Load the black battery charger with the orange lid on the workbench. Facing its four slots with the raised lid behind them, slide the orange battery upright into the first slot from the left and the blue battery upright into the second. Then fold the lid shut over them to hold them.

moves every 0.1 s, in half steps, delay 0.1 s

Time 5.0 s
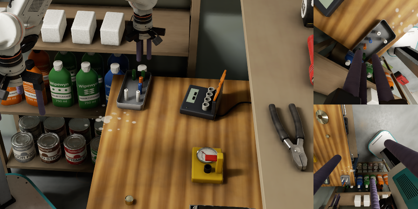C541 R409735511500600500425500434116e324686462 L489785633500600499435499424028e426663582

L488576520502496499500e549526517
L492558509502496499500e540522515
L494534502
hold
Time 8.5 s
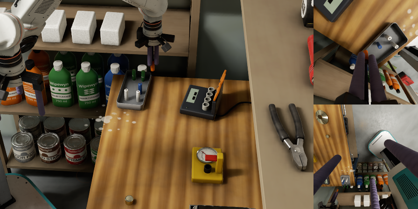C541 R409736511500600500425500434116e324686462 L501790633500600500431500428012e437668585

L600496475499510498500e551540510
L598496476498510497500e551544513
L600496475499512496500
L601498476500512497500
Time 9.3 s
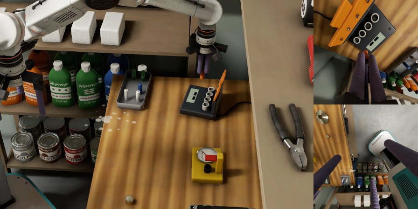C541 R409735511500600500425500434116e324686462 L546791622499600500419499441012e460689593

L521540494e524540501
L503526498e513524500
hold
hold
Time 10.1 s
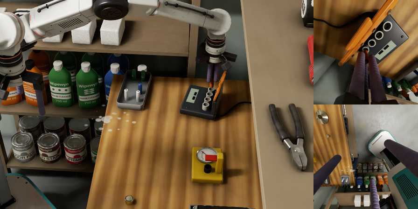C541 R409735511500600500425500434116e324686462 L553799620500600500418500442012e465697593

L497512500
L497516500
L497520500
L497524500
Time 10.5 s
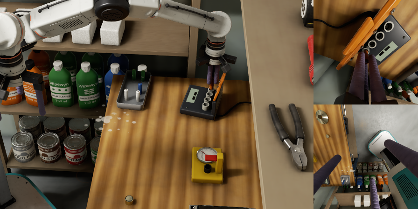C541 R409735511500600500425500434116e324686462 L553801620500600500418500442012e466698593

L497528500
L497534500
L497538500
L497528500
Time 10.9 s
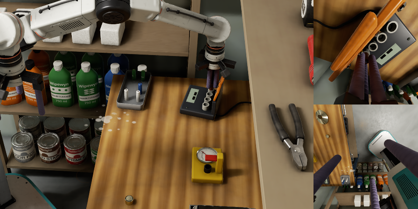C541 R408735511500600500425500434116e324686462 L553807620501600500418501442013e467701593

hold
hold
hold
L497512500
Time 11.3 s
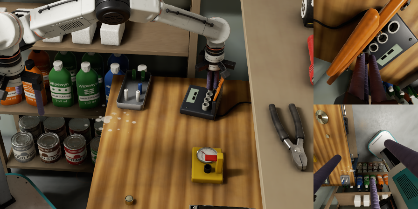C541 R408735511500600500425500434116e324686462 L553807620501600501418501442012e468702594

L497502500498500501510
L496500498498500501508
hold
hold
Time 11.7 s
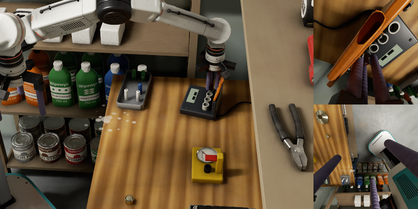C541 R409736511500600500425500434116e324686463 L553808620500600500418500442022e468701594

L493486501
L496468501e498496494
L496448501
L486438501
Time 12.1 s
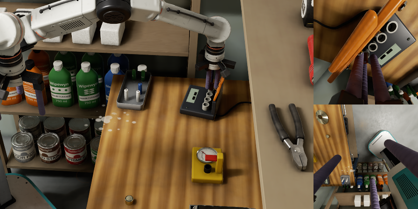C541 R409735511500600500425500434116e324686462 L553805620500600500418500442020e467700593

L467442503
L443462505
L423484505
L409494508e458454472
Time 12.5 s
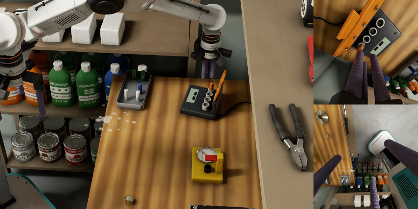C541 R409735511500600500425500434116e324686462 L546794621500600500418500442020e460689592

L401496510500500500503e454456470
L397498508
L395498509501500502505
L396498511
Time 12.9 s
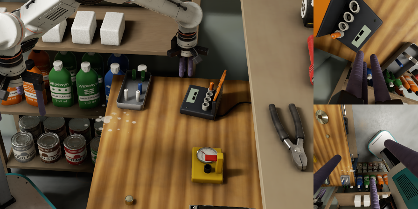C541 R409736511500600500425500434116e324686462 L525794622501600500418501442021e449678587

L397498508e453464486
L399498508e454468488
L405500509e457472491
L414508507e465480495
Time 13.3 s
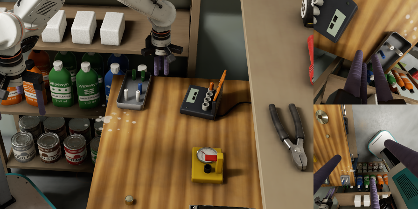C541 R409735511500600500425500434116e324686462 L503794625501600500418501442025e437668584

L427516504498500501503e478486497
L450528504e498498501
L471534502e513506507
L486524501501502502500
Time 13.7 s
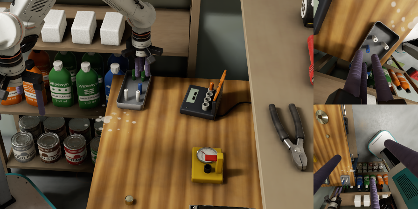C541 R409735511500600500425500434116e324686462 L488798626501600499419501442029e431665585

hold
hold
hold
hold
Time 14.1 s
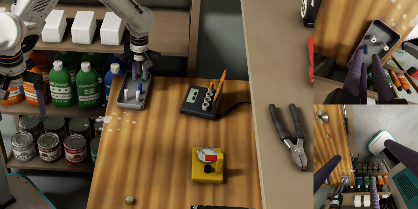C541 R409736511500600500425500434116e324686462 L486801626500600500418500443028e433665585

hold
L498498501
hold
hold
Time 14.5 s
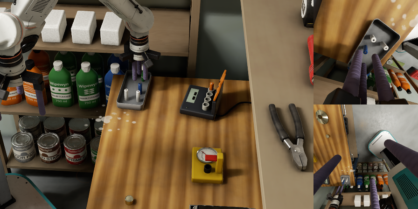C541 R409735511500600500425500434116e324686462 L486801626500600500418500443028e433665585

L498526501
L497552502
L497556502
L498542501
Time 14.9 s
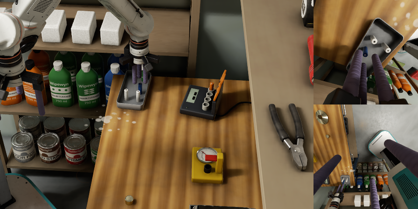C541 R408735511500600500425500434116e324686462 L486807626500600500418500443028e437667588

L497522500
hold
hold
L497496500500498500471
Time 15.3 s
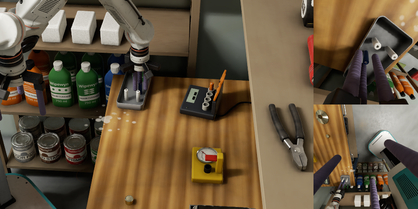C541 R409735511500600500425500434116e324686462 L487813626500600500418500443028e441669590

L498498501
hold
hold
hold
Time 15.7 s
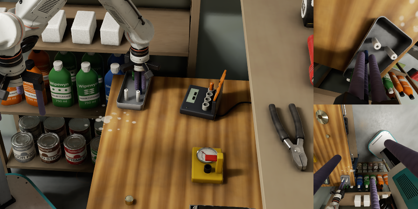C541 R409735511500600500425500434116e324686462 L487813626500600500418500442013e441670590

hold
L497494500
L497474500e488494484
L498448501e470484475
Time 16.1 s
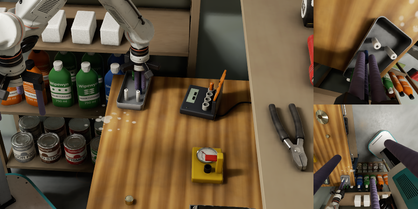C541 R409735511500600500425500434116e324686462 L486812626500600500419500442012e441669590

L502422499e454478470
L509408498e450478469
L535418493e473492473
L566442486e506510482
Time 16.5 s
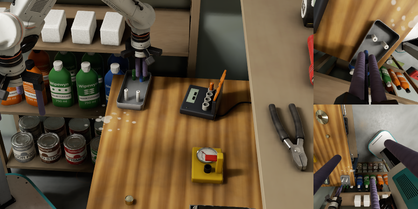C541 R408735511500600500425500434116e324686462 L489795626501600500418501442012e431665585

L589472483e535526493
L599492480e551534500
L601498479e557538504
L601496479e558542505
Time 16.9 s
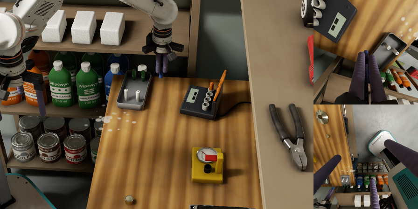C541 R409736511500600500425500434116e324686462 L509790622499600500418499442012e437669583

L601496479e557546508
L601496479e557550511
L601498479e557554514
L598500479e558560518
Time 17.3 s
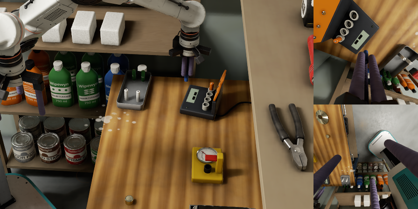C541 R409735511500600500425500434116e324686462 L532790617499600500418499442012e449679584

L586510483e553560519
L568524487e546558517
L539536492e535548508
L515540496e521536501
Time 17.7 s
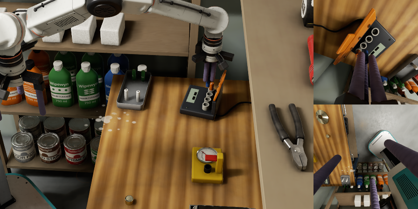C541 R409735511500600500425500434116e324686462 L550794613499600500418499442012e461691588

L502524499
hold
hold
hold
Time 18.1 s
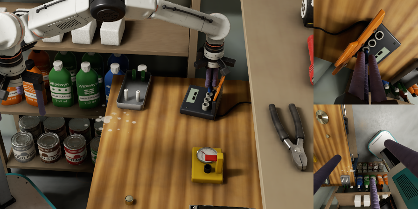C541 R409735511500600500425500434116e324686462 L551799613500600500418500442012e463695589

hold
L497498500
hold
L494498499
hold
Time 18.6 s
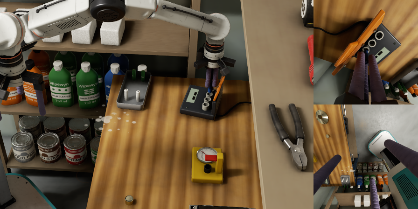C541 R409735511500600500425500434116e324686462 L551799613500600500418500442012e463695589

hold
hold
L498502501
L498510501
L498516501
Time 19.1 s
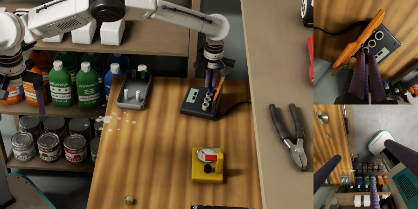C541 R409735511500600500425500434116e324686462 L551800613500600500418500442012e463695589

L497518500
L497522500
L497528500
L497536500
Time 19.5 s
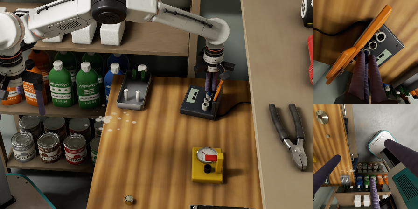C541 R408735511500600500425500434116e324686462 L551804613500600500418500442012e465698589

L497542500
L497532500
hold
hold
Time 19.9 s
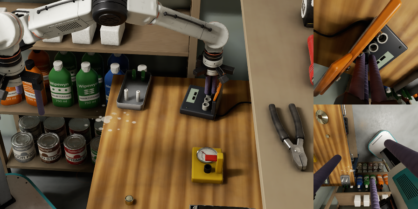C541 R408735511500600500425500434116e324686462 L551807613501600500418501442012e466700589

hold
L497512500
L497500500498500501510
L497498500500500500509
hold
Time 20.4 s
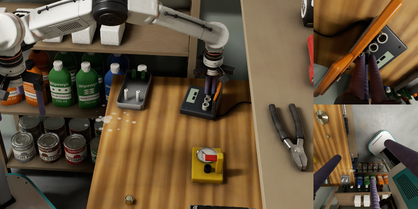C541 R409736511500600500425500434116e324686462 L551807613500600500418500443013e466699589

hold
L494490502
L496466501e498494497
L497442500500502500500e490484497
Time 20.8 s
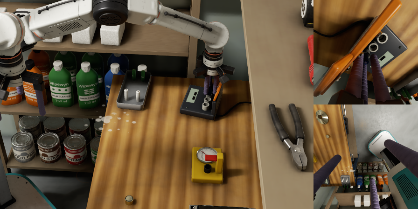C541 R409735511500600500425500434116e324686462 L551806613500600500418500442021e465699589

L497428500500514500500e487474506
L496426501500526500500e486472511
L497426500500532500500e487474513
L497428500500536500538e488476514
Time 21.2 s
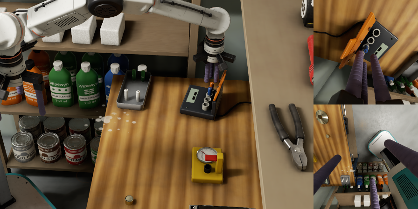C541 R409735511500600500425500434116e324686462 L551791613501600500411501454021e461692590

L503432490500536500500e493482513
L511444478500536500500e500496510
L520474467500536500500e512516503
L522506460500534500500
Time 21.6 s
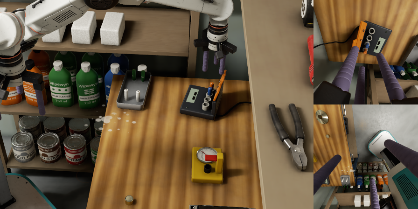C541 R409735511500600500425500434116e324686462 L553778610501600500402501480060e459687592

L512534473500532500500
L494548492500530500500
L468534508500518500500
L447514514
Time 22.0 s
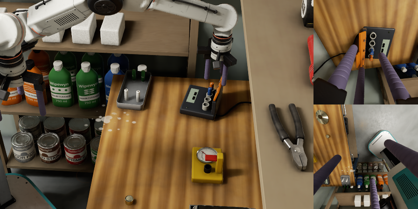C541 R409736511500600500425500434116e324686462 L554786605500600500400500503059e461691592

L435502518
L434506519e472468487
L440518517e480478488
L448532515e488488492
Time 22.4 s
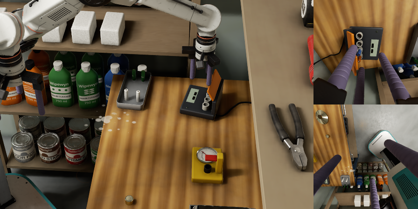C541 R408735511500600500425500434116e324686462 L541788609501600500400501504060e455683590

L462536513e498500494
L473534508e505508496
L482528504e509510498
L490524503e510512500
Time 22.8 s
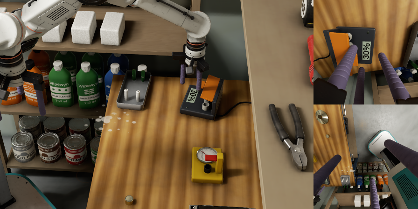C541 R409736511500600500425500434116e324686462 L534797612500600500400500504059e453681589

L494522502e512516498
L496522501e513516497
L496522501e513516497
Le512516498
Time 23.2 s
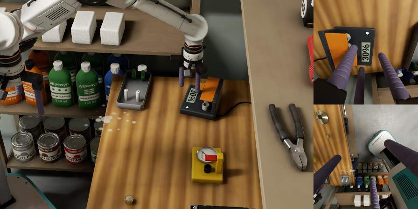C541 R408735511500600500425500434116e324686462 L534799612502600500400502504059e453682589

hold
hold
L494494502
L493464501499500506515
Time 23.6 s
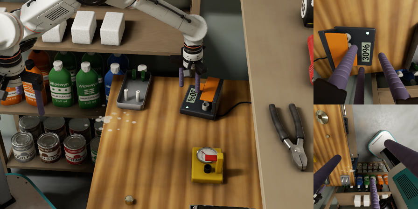C541 R408735510500600500425500434116e324686462 L534799612503600500400503504060e453681589

L490428500e478474497
L477406500500500503532e465464495
L453410499e452458494
L435426498501500502516e441454490
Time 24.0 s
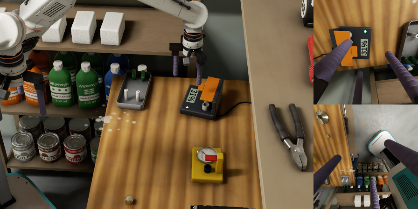C541 R409735511500600500425500434116e324686462 L531784612501600500400501504091e447675589

L426440500e436454487
L426450500498500501509e436460487
L436462500e447470491
L452472500
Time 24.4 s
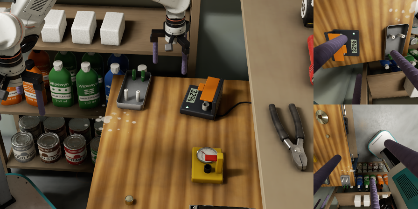C541 R409735511500600500425500434116e324686462 L515772612501600500400501504116e432664586

L473484501
hold
hold
hold
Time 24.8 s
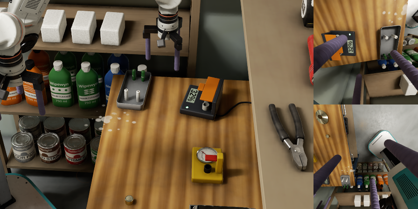C541 R409735511500600500425500434116e324686462 L511769612501600500400501504116e426661586

hold
hold
hold
hold
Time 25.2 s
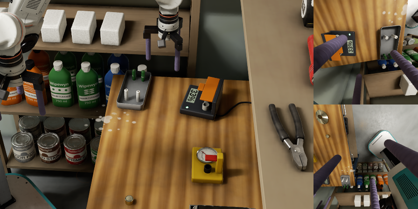C541 R409735511500600500425500434116e324686462 L511769612500600500400500504116e426661586

hold
hold
L497498500
hold
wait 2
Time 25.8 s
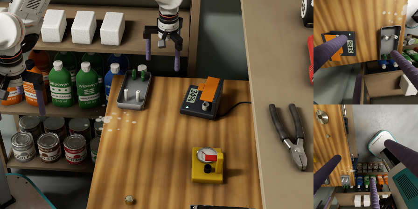C541 R409735511500600500425500434116e324686462 L511769612500600500400500504116e426661586

hold
hold
hold
hold
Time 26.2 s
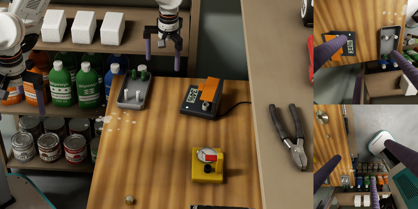C541 R409735511500600500425500434116e324686462 L511769612500600500400500504116e426661586

done
